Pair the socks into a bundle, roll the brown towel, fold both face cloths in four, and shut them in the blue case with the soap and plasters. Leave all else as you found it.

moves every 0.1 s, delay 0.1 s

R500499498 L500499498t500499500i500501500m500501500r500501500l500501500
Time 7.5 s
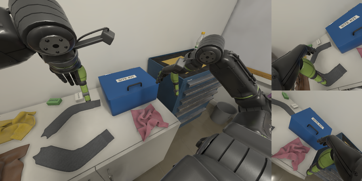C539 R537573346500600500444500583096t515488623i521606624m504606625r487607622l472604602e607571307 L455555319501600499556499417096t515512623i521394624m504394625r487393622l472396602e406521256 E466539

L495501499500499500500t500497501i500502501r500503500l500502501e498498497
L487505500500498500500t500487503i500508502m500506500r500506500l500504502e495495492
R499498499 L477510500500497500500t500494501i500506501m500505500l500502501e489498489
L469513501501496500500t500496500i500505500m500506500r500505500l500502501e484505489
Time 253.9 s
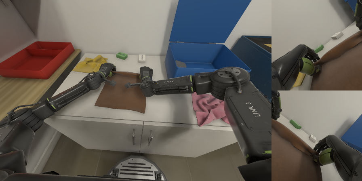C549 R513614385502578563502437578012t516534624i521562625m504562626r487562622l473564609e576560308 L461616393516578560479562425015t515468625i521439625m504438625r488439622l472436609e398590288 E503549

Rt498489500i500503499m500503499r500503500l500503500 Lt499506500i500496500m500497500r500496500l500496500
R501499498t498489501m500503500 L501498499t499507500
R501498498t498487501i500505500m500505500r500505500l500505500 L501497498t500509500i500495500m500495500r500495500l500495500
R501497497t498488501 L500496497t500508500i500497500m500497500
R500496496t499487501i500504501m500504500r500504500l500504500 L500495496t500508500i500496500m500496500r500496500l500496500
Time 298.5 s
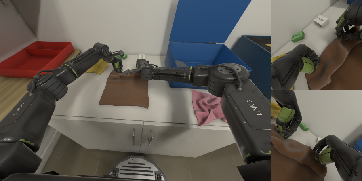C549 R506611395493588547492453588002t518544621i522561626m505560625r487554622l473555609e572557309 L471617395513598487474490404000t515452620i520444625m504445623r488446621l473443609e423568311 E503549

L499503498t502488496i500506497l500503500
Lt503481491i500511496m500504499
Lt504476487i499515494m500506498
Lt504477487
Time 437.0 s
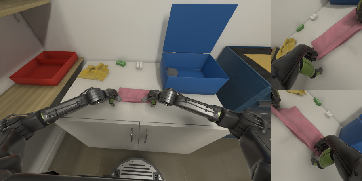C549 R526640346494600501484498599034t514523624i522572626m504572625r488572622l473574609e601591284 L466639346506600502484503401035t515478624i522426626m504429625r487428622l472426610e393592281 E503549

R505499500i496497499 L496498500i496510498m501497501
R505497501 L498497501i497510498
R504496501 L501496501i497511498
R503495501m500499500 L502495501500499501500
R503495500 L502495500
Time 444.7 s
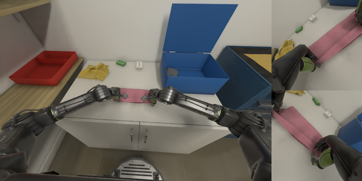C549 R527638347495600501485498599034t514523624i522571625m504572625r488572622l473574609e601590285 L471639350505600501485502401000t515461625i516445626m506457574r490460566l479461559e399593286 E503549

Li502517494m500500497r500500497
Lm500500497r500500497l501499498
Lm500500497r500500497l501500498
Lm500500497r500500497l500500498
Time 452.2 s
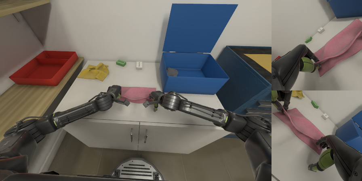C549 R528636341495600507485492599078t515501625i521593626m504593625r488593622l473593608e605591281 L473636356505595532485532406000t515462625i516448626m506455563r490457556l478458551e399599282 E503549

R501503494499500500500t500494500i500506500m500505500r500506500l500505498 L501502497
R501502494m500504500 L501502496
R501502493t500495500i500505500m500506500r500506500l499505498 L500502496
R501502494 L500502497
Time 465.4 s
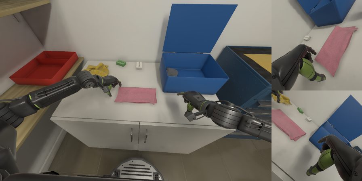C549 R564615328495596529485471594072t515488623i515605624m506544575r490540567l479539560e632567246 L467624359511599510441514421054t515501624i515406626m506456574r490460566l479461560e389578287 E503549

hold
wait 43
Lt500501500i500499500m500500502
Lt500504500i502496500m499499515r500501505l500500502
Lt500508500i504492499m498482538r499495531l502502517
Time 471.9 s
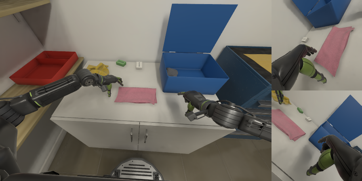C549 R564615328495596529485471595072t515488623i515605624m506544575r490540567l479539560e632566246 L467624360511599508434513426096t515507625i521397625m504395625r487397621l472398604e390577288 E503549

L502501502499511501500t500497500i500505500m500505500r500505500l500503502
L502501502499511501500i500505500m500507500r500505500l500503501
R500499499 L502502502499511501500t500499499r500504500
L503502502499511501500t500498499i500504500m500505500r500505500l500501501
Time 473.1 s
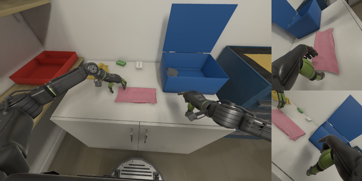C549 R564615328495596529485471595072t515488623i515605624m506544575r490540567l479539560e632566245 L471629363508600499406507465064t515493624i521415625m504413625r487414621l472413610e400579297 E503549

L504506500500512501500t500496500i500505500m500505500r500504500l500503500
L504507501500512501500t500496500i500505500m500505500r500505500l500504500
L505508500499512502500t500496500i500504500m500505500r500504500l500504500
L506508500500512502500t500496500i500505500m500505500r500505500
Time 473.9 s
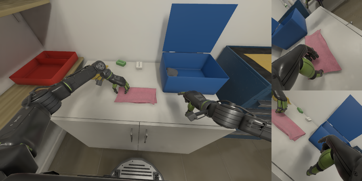C549 R564615327495596529485471595072t515488623i515605624m506544575r490540567l479539560e632566245 L475636364503600497400503499043t515484624i521426625m504425625r487425621l472423610e414581304 E503549

L501502499500503501500t500495499i500503499m500502499
Lt500499500i500501500m500501500
L499499499t500495500i500502500m500501500
Lt500500501i501499500m500499500
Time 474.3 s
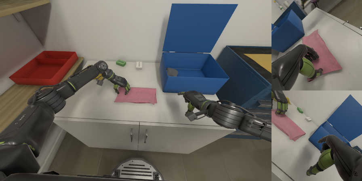C549 R564615327495596529485471595072t515488623i515605624m506544575r490540567l479539560e632566245 L476637364501600497400502505037t515480624i520428625m504428625r488426621l472424610e416581305 E503549

hold
Lt500501500
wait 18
L500501499
L501503499
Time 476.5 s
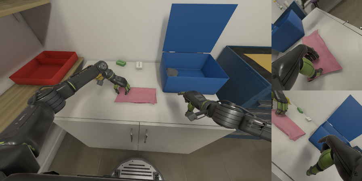C549 R564615327495596529485471595072t515488623i515605624m506544575r490540567l479539560e632566245 L476637364501600497400502505038t515479624i521427625m504427625r488426621l472424610e416581305 E503549

L501504499
L501504499
L501504499
L501503499
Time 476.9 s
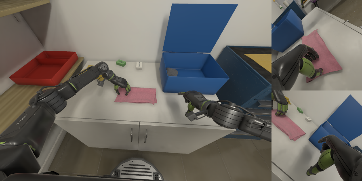C549 R564615327495596529485471595072t515488623i515605624m506544575r490540567l479539560e632566245 L477639364501600497400502505038t515479624i521427625m504427625r488426621l472424610e417582305 E503549

L500501499
L499500499
Le500497501
hold
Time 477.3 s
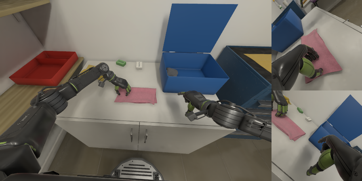C549 R564615327495596529485471595072t515488623i515605624m506544575r490540567l479539560e632566245 L477640364501600497400502505038t515479624i521427625m504427625r488426621l472424610e418583305 E503549

hold
hold
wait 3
L499500499
hold
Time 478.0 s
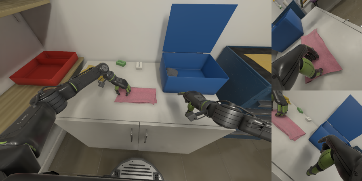C549 R564615327495596529485471595072t515488623i515605624m506544575r490540567l479539560e632566245 L477641364501600497400501505038t515479624i521427625m504427625r488426621l472424610e418582306 E503549

L499499499
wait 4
L499500499
L499501499
L499502499
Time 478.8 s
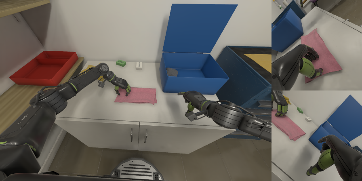C549 R564615327495596529485471595072t515488623i515605624m506544575r490540567l479539560e632566245 L477641364501600497400501505038t515479624i521427625m504427625r488426621l472424610e418582306 E503549

L500502499
hold
L499501499t500501500
L499502499i499499501m499500501
Lt500499500m499499501r500504500l500503500
Lt500493499i500502500m500501500r500506500l500505500
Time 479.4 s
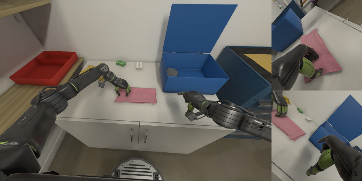C549 R564615328495596529485471595072t515488623i515605624m506544575r490540567l479539560e632566245 L477642364501600497400502505038t515480624i521427625m504427625r488426621l472425610e418583306 E503549

Lt501487498i500506499m500503499
Lt501485497i500507498m500504499l500503500
Lt501488497i500507498m500504499r500502500l500502500
Li500505499m500503500r500503500l500503500
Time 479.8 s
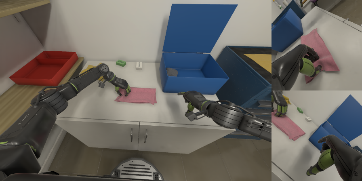C549 R564615328495596529485471595072t515488623i515605624m506544575r490540567l479539560e632566245 L477642364502600497400502505021t516467622i521432624m504430624r488431621l472430610e418583306 E503549

L498502498t500498500i500503500
Lt500502502i500501501r500502500l500502500
Lt499504502i500500501r500502500l500502500
Lm500501501r500503500l500503500
Lt499504501
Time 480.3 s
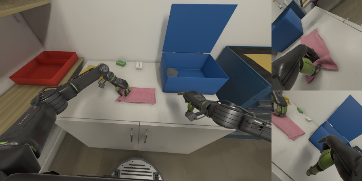C549 R564615328495596529485471594072t515488623i515605624m506544575r490540567l479539560e632566245 L477642364502600497400502505017t516465623i521435625m504432624r488435621l472433610e418583306 E503549

Lt500504501i500499500r500501500l501500500
L498503499t499505502i500498501m500499501r500499500l501498500
Lt500500501i500501500m501500500r500501500l500501500
L498502499t500495499i500503500m500501500
Lt500496499m500502500r500503500l500503500
Lt500496499
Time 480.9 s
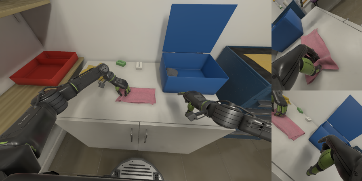C549 R564615328495596529485471595072t515488623i515605624m506544575r490540567l479539560e632566246 L477642364502600497400502505017t516466623i521436625m504433625r488437621l472435610e418583306 E503549

Lt500494498i500504499m500503499
Lt501492498i500505499
Lt501490497i500506498m500503499l500501500
Lt501491497r500501500
Lt501492497i500506498m500503499
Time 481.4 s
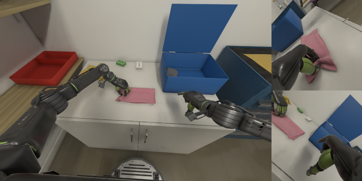C549 R564615328495596529485471595072t515488623i515605624m506544575r490540567l479539560e632566246 L477642364502600497400502505011t516462622i521438625m504435624r488439621l473437610e418583306 E503549

Lm500503500
L498502498r500501500
Lt500493498
hold
Ll500501500
L498503498t500492497m500503499r500501500
Li500506499
hold
hold
L498502498
Lm500503499
Lr500501500l500501500
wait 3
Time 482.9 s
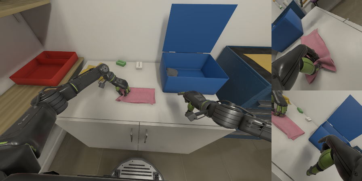C549 R564615328495596529485471595072t515488623i515605624m506544575r490540567l479539560e632566245 L477642364502600497400502505008t516460622i521439625m504437625r488441622l472440609e418583306 E503549

Lm500503500
hold
Li499506498
Lt500491497
Lm500503499
hold
Li500507498r500501500
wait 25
L498500499
L498496499
L498491498
L498487498
L499485499
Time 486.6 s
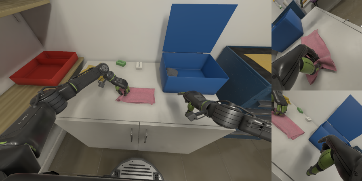C549 R564615328495596528485471595072t515488623i515605624m506544575r490540567l479539560e632566245 L477640364501600497400502505007t516460622i521439625m504438624r488442622l472440609e417582305 E503549

L500484499500501500500
L502484499l500501500
L503484499
L504485499
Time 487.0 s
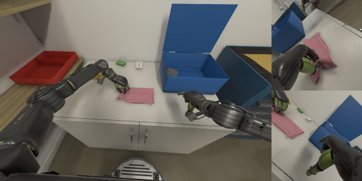C549 R564615327495596529485471595072t515488623i515605624m506544575r490540567l479539560e632566245 L477634364501600497400501505006t516460622i521439625m504438624r488442622l472440609e416580306 E503549

L506486498
L507487498
L507489499
L506491499
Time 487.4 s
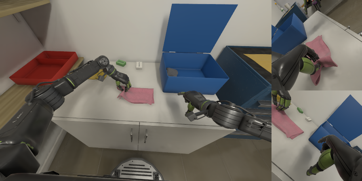C549 R564615327495596529485471595072t515488623i515605624m506544575r490540567l479539560e632566245 L480629363501600497400501505006t516460622i521439625m504438624r488442622l472441609e416578307 E503549

L504494499m500502500
L502496499
L500498499
hold
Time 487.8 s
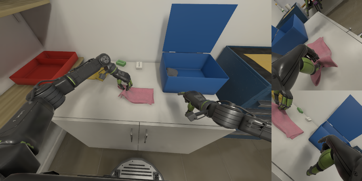C549 R564615327495596529485471595072t515488623i515605624m506544575r490540567l479539560e632566245 L482626363501600497400501505006t516460622i521439625m504438625r488442622l472441609e417577308 E503549

Lm501502499
hold
hold
hold
Lt500491497
hold
hold
Lr500501500
Li500507498
hold
hold
hold
Lm500502499
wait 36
L503497499500500501500
L506496499501500502500
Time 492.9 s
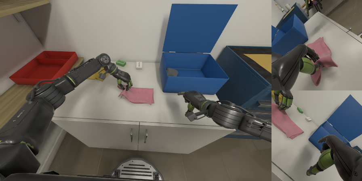C549 R564615327495596529485471595072t515488623i515605624m506544575r490540567l479539560e632566245 L482626363501600497400501505006t516460623i521439625m504439624r488443622l472441609e417577308 E503549

L510494498501500504500
L513494498500500505500t500490497
L516495498500500505500
L518497498501500506500m500502500
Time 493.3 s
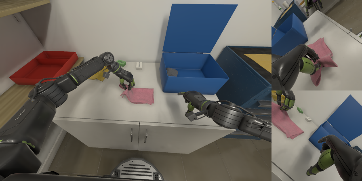C549 R564615327495596529485471595072t515488623i515605624m506544575r490540567l479539560e632566245 L486624363496600497400496506006t516460623i521439625m504439624r488443622l472441609e421575309 E503549

L519497498501500506500i500508498m500503500l500501500e517492507
L518499498500500506500t500490496r500501500e518492506
L517501498500500506500l500501500e520494506
L518502498501500505500t500489496i499508498m500503499r500501500l500501500e521495506
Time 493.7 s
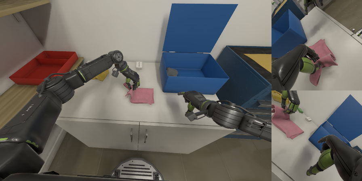C549 R564615327495596528485471595072t515488623i515605624m506544575r490540567l479539560e632566245 L494624363487599497401487506005t516460623i521440625m504439625r488443622l472441609e428572312 E503549

L517504498501500505500r500501500
L516505498501500506500m500503499
L516508498501500506500t501488495i500508497r500501500l500501500
L516508498501500505500m500503499
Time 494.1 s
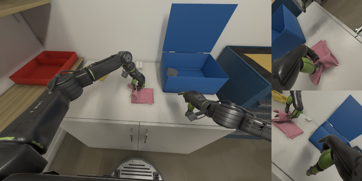C549 R564615327495596529485471595072t515488623i515605624m506544575r490540567l479539560e632566245 L501626362478598498402478505005t516461623i520440625m504440625r488444622l472442609e437570314 E503549

L514510498500500505500
L512510498500500505500
L510511499501500504500
L508510499501500503500
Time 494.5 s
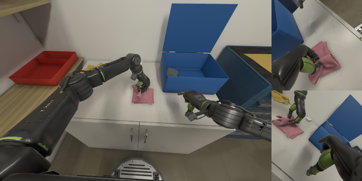C549 R564615327495596529485471595072t515488623i515605624m506544575r490540567l479539560e632566245 L508630362471596498404471505005t516461623i521441625m504440624r488445622l472443609e447570315 E503549

L506507498500500502500
L504505498
hold
hold
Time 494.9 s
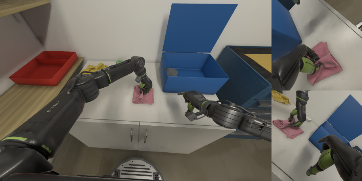C549 R564615327495596529485471595072t515488623i515605624m506544575r490540567l479539560e632566245 L511634362467595498406468505005t516461623i521441625m504441624r488445622l472443609e452571314 E503549

hold
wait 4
L499499499
L499499499500500501500
hold
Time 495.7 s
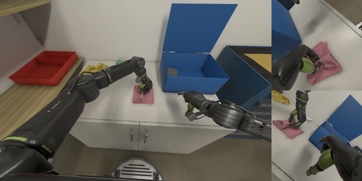C549 R564615327495596529485471595072t515488623i515605624m506544575r490540567l479539560e632566245 L511634362467595498406468505005t516461623i521441625m504441624r488445622l472443609e452572314 E503549

hold
L499499499
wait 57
L501500499
L503501499
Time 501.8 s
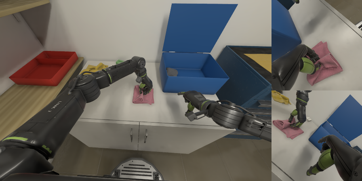C549 R564615327495596529485471595072t515488623i515605624m506544575r490540567l479539560e632566245 L511634362467594498406467505005t516461623i521441625m504441624r488445622l472443609e453571314 E503549

L504501498
L503501499
L503501499
L503501499
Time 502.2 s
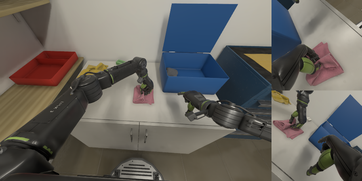C549 R564615327495596529485471595072t515488623i515605624m506544575r490540567l479539560e632566245 L513635362467594498406467505005t516461623i521441625m504441624r488445622l472443609e455572314 E503549

hold
hold
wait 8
L500499498
Lt500491497i500506498
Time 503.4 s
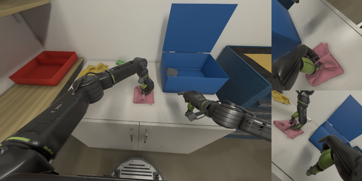C549 R564615327495596529485471595072t515488623i515605624m506544575r490540567l479539560e632566245 L513636362467594498406467505005t516461623i521441625m504441624r488445622l472443609e456572314 E503549

L500498499500500499500t500493498i500505499m500501500
L500498499t500494498i500504499r500499500l500499500
L500497499500500499500t499499499i500502499m500499500r500496500l500496500
L501497499500500499500t499508501i500495500m500495500r500491500l500491500
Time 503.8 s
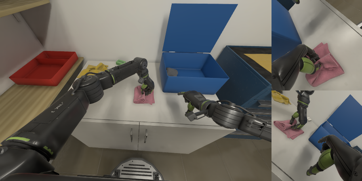C549 R564615327495596529485471595072t515488623i515605624m506544575r490540567l479539560e632566245 L514636362467595498406467505006t516461624i521440625m504440625r488445622l472443609e456572314 E503549

L501496499500500498500t499511501i500494500m500494500r500491500l500491500
L501496499t499514501i500490501m500492501r500491500l500490500
L500496499500500499500t500509500i500494500r500493500l501493500
L501496498500500498500t500508500i500493500m500493500r500492500l501492500
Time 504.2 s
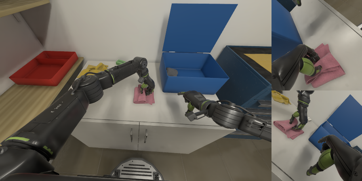C549 R564615327495596529485471595072t515488623i515605624m506544575r490540567l479539560e632566245 L515635362469595498405469505023t515472624i521434625m504434625r488435622l472432610e456572314 E503549

L502495498t500504500
L502494499500500498500t500506500i500494500m500494500r500493500l500493500
L503492499500500497500
L502492499500500496500t500507500i500494500m500494500r500493500l500494500
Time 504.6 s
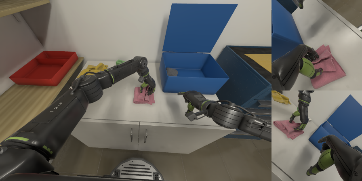C549 R564615327495596529485471595072t515488623i515605624m506544575r490540567l479539560e632566245 L516633362472596498404472505038t515480624i521426625m504426625r488426622l473424610e455572314 E503549

L501491499500500496500
L501491499500500495500t500507500i500493500m500493500r500494500l500494500
L501489498500500494500r500496500
L500489499500500494500t500507500i500493500m500493500r500494500l500494499
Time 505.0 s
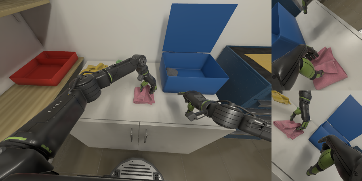C549 R564615327495596529485471595072t515488623i515605624m506544575r490540567l479539560e632566245 L518630362478597498403478505052t515487624i521420625m504420625r487419622l473417610e453571314 E503549

L499488499500500494500
L498486499499500493500t500506500i500494500m500494500r500493500l500494499
L496485499499500492500e486497501
L494485498500500493500t500506500i500495500m500494500r500494500l500495499
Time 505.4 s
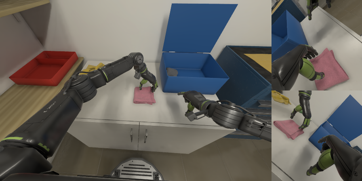C549 R564615327495596529485471595072t515488623i515605624m506544575r490540567l479539560e632566245 L518625362487599498401487505066t515494624i521412625m504412625r487412622l472410609e448572314 E503549

L492485498500500493500m500496500
L492488498499500494500t500504500i500496500m500496500r500497500l500497499
L493491499499500496500
L496494499500500498500m500499500l500498499
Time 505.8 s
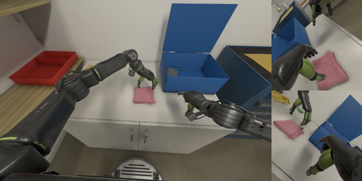C549 R564615327495596529485471595072t515488623i515605624m506544575r490540567l479539560e632566245 L516619361497600497400497505078t515500624i521407626m504407625r487406622l472406608e441571314 E503549

L498496499
L499498499
hold
L499499499500500499500
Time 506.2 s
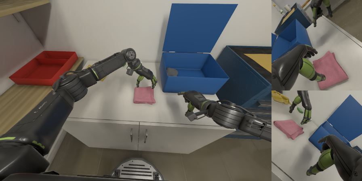C549 R564615327495596529485471595072t515488623i515605624m506544575r490540567l479539560e632566245 L515618361499600497400499505080t515501624i522406626m504406625r487406622l472404607e439571314 E503549

hold
hold
hold
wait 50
B503505500
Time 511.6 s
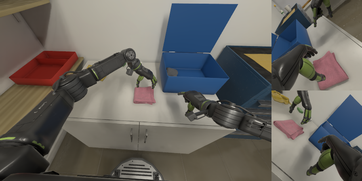C549 R564615327495596529485471595072t515488623i515605624m506544575r490540567l479539560e632566245 L515618361500600497400500505080t515501624i522406626m504406625r487406622l472404607e439572314 E503549

B509516500
B516530500
B521539500
B522540500
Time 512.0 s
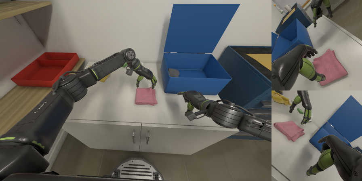C549 R563615328494596529485471594072t515488623i515605624m506544575r490540567l479539560e629566247 L514618362499600497400499505080t515501624i522406626m504406625r487406622l472404607e436572316 E503549

B518534500
B511521500
hold
hold
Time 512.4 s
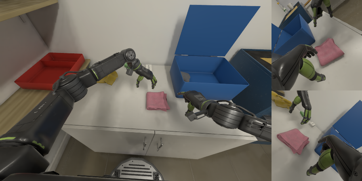C550 R565615327496596528485472595072t515488623i515605624m506544575r490540567l479539560e635566243 L516618360500600496400501505080t515501624i522406626m504406625r487406622l472404607e442571312 E503549

hold
hold
hold
hold
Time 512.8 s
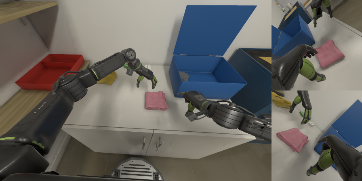C549 R564615328494596529485471594072t515488623i515605624m506544575r490540567l479539560e631566246 L515618361499600497400499505080t515501624i522406626m504406625r487406622l472404607e438572315 E503549

hold
R500499498501500500500
hold
hold
